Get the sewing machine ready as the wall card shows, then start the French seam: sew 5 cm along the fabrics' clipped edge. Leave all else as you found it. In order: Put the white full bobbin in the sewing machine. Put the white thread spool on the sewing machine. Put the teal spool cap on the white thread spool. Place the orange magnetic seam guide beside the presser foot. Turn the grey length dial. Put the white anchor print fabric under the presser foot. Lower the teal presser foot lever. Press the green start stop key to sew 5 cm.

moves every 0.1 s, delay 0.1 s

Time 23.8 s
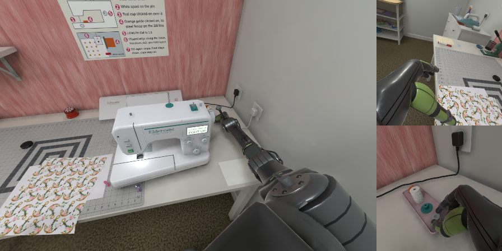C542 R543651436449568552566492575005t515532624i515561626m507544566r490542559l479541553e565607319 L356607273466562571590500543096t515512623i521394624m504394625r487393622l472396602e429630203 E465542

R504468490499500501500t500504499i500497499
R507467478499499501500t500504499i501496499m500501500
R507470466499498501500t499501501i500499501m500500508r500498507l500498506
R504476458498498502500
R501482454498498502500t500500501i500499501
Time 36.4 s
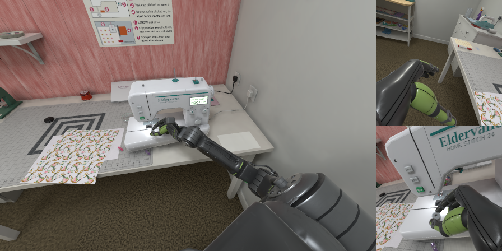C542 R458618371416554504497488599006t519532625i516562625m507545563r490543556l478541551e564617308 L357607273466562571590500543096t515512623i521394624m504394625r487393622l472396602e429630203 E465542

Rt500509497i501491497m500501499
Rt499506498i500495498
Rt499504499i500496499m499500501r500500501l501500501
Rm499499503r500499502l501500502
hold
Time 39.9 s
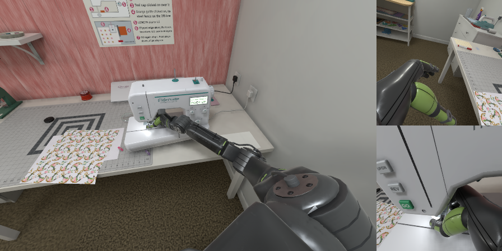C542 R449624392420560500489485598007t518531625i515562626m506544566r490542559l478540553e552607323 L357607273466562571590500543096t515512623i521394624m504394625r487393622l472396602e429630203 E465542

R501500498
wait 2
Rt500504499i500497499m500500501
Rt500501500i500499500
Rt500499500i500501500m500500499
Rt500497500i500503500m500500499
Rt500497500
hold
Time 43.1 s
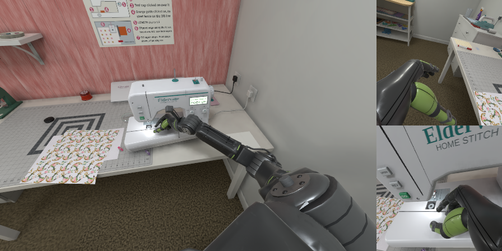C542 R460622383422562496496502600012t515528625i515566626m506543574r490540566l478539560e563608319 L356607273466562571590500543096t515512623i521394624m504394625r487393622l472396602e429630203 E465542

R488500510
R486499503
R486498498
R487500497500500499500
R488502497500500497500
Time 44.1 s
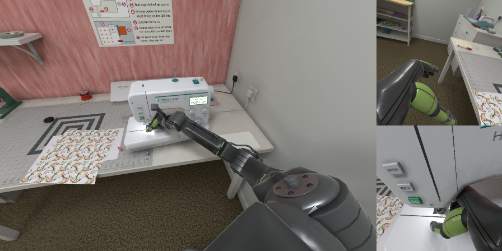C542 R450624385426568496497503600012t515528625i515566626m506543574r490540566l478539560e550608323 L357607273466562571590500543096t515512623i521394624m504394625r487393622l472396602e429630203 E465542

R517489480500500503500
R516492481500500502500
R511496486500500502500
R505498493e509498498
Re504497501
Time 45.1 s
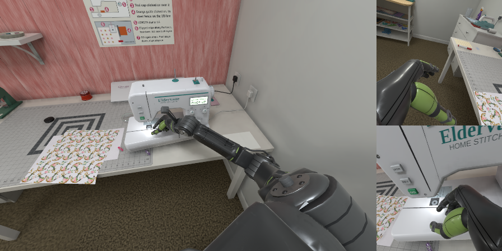C542 R461620377423564498499501600015t515526625i515568626m506543574r490540566l478539560e562609318 L357608273466562571590500543096t515512623i521394624m504394625r487393622l472396602e429630203 E465542

R545492497504507503500
R549492497504508502500
R549493497503508501500
R548494498501508500500
R549496499499509499500e536483482
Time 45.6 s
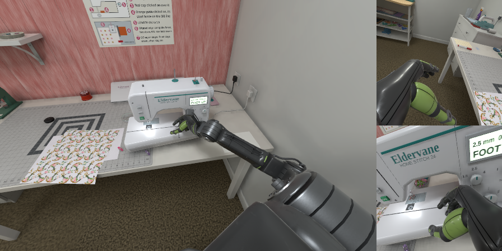C542 R485616376422561513513495599025t515519625i515574626m506543574r490540566l478539560e582607309 L356607273466562571590500543096t515512623i521394624m504394625r487393622l472396602e429630203 E465542

R549497500499510498500e534481482
R549497500499510498500e530482479
R548498501498510498500
R549499502498510498500
R549500503498511498500
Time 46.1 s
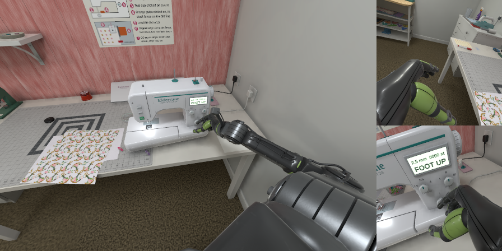C542 R513615377427564525531497595025t515519625i515575626m506543574r490540566l478539560e599597297 L356607273466562571590500543096t515512623i521394624m504394625r487393622l472396602e429630203 E465542

R549500504497512498500
R548501507497513498500
R548502509497514498500e506499483
R547503510497515498500e504500487
R545503512497515498500e502502491
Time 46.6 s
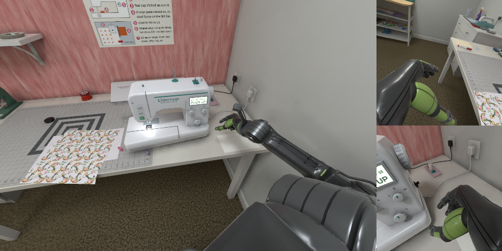C542 R540615381437568538552500585025t515519625i515575626m506543574r490540566l478539560e606595285 L356607273466562571590500543096t515512623i521394624m504394625r487393622l472396602e429630203 E465542

R535503510498513499500e500502495
R524501507499509499500
R512500503499505499500
hold
R499499500
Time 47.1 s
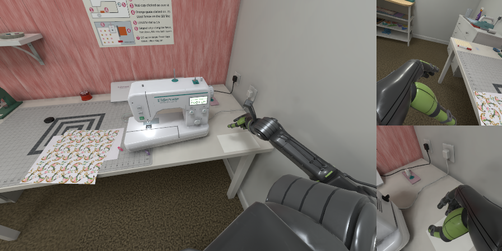C542 R555617385446570546566502575025t515519625i515575626m506543574r490540566l478539560e607595282 L356607273466562571590500543096t515512623i521394624m504394625r487393622l472396602e428630203 E465542

hold
hold
hold
R498499500
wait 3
B503498500
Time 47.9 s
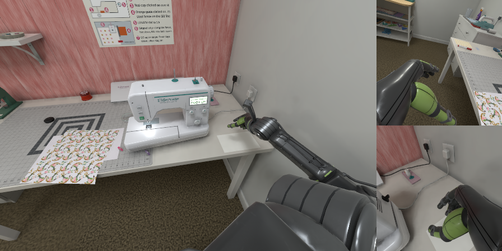C542 R555617386446570546566502575025t515519625i515575626m506543574r490540566l478539560e606595282 L356607273466562571590500543096t515512623i521394624m504394625r487393622l472396602e428630203 E465542

B511493501
B523487502
B534480502
B543475503
B549472504
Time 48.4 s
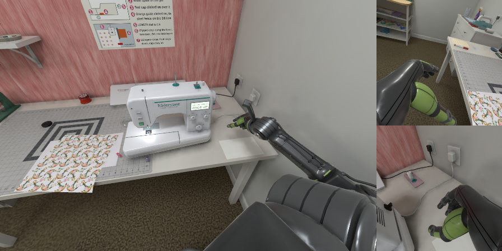C541 R554616387446570547566501575025t515519625i515575626m506543574r490540566l478539560e607596281 L356607274466561571590500543096t515512623i521394624m504394625r487393622l472396602e428630202 E465542

B551470504
B550470503
B547472503
B541476503
B532482503
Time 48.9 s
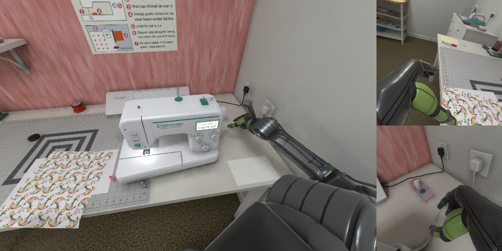C542 R554617385446570546566502575025t515519625i515575626m506543574r490540566l478539560e607595278 L356607273466562571590500543096t515512623i521394624m504394625r487393622l472396602e429630200 E465542

B521488502
B509495500
hold
hold
hold
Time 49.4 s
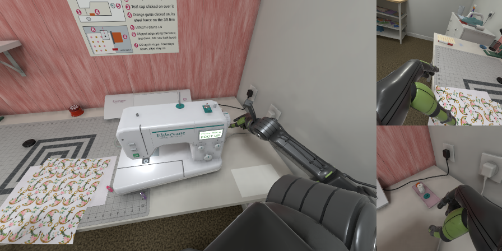C542 R554616385446570546566501575025t515519625i515575626m506543574r490540566l478539560e606595282 L356607273466561571590500543096t515512623i521394624m504394625r487393622l472396602e428630203 E465542

hold
hold
hold
hold
hold
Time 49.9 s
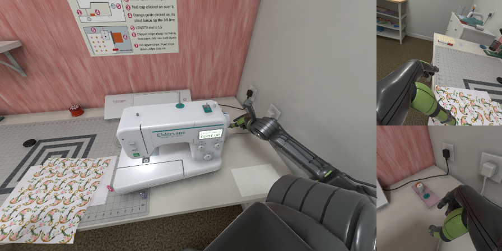C542 R555617386446570546566502575025t515519625i515575626m506543574r490540566l478539560e606595282 L356607273466562571590500543096t515512623i521394624m504394625r487393622l472396602e428630203 E465542

R507503503501498500500t500498500i500502500
R515507509502495501500
R516511522502495501500
R512512535502497500500
R504512543502499500500e494492534
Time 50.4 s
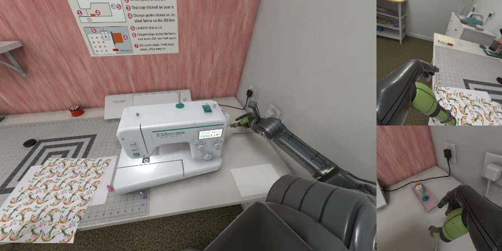C541 R560621393442568545562501579028t515517625i515576626m506543574r490540566l478539560e607594283 L356607273466562571590500543096t515512623i521394624m504394625r487393622l472396602e428630203 E465542

R498512545501501501500e489493539
R496511545500503500500
R495510545500503500500
R495509545501503500500
R496509545501503500500
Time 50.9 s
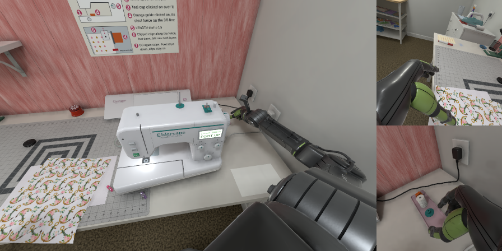C542 R559628418442567546563501578028t515517625i515576626m506543574r490540566l478539560e600591303 L356607273466562571590500543096t515512623i521394624m504394625r487393622l472396602e428630203 E465542

R495510545
R494510543500502500500
R495507535501503500500
R496504524
R497501511
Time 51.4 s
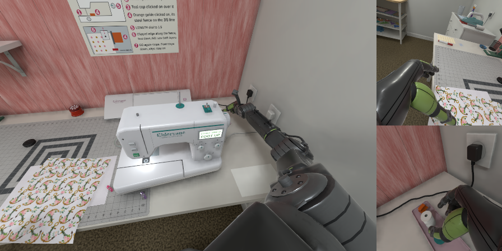C542 R558634440444567549566500575028t515517625i515576626m506543574r490540566l478539560e581593321 L356607273466562571590500543096t515512623i521394624m504394625r487393622l472396602e429630203 E465542

hold
hold
hold
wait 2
R500498499
hold
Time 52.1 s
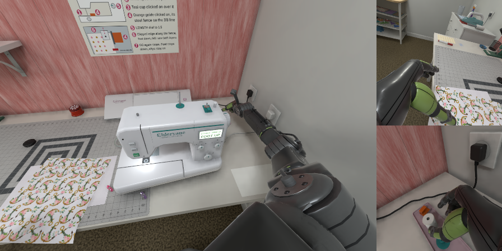C542 R557634442444567550566500575028t515517625i515576626m506543574r490540566l478539560e577593324 L356607273466562571590500543096t515512623i521394624m504394625r487393622l472396602e428630203 E465542

hold
R494501500
R489505502
R487509503
R490511504
R494509503
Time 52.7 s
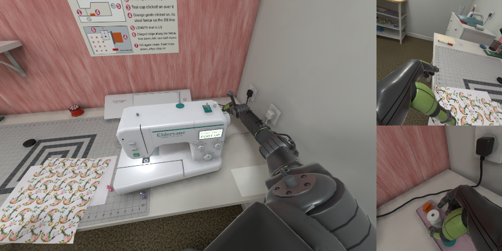C542 R553638443444567549566500575028t515517625i515576626m506543574r490540566l478539560e573594325 L356607273466562571590500543096t515512623i521394624m504394625r487393622l472396602e429630203 E465542

R497505501
hold
hold
hold
R500499499
Rt500507500i500494500
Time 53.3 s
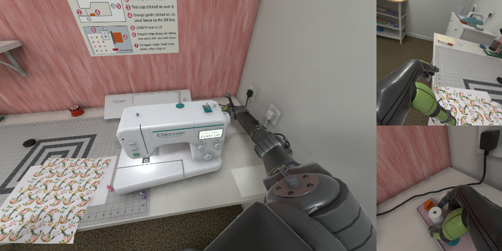C542 R552640444444567550566500575028t515517625i515576626m506543574r490540566l478539560e569595327 L356607273466562571590500543096t515512623i521394624m504394625r487393622l472396602e429630203 E465542

hold
Rt500507500
Rt500506500i500494500
Rt500505500i500494500
Rt500506500i500494500
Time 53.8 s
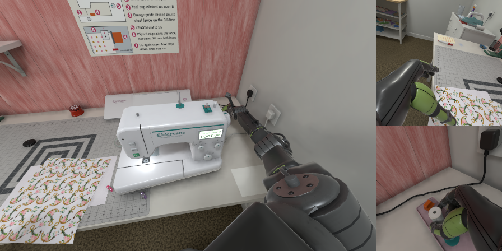C542 R552640444444567550566500575016t515526625i515569626m506543574r490540566l478539560e569595327 L356607273466562571590500543096t515512623i521394624m504394625r487393622l472396602e429630203 E465542

Rt500503499i500496499
Rt501509497i501492497m500500498r500500498l501500499
Rt501514496i502486496m500500497r500500497l501500497
Rt501516495i502486496m500500497
Rt501515496m500500497r500500497l501500497
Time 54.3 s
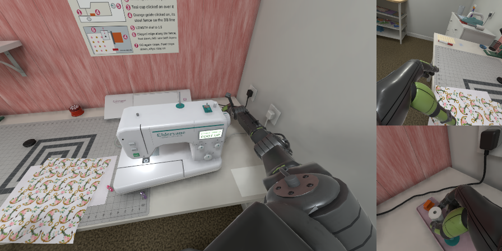C542 R552640444444567550566500575013t515527624i515567625m506544572r490540564l479539558e569595327 L356607273466562571590500543096t515512623i521394624m504394625r487393622l472396602e429630203 E465542

Rm500500497r500500497l501500497
Rm500500497
Rm500500497r500500497l500500498
R499497498m500500497l500500498
R499493498m500500497r499500497
R500488498
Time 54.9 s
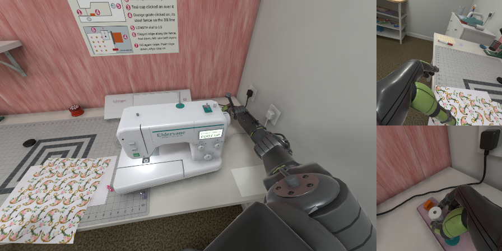C542 R552640444444567550566500575013t515528624i515567625m506544567r491540559l479539554e569595327 L356607273466562571590500543096t515512623i521394624m504394625r487393622l472396602e429630203 E465542

R501479495m500500497r499501498l500501499
R502471490
R503467480500499500500
R504465472500498500500m500501499r500501499l500501499e541488480
R505464468500498500500e542482479
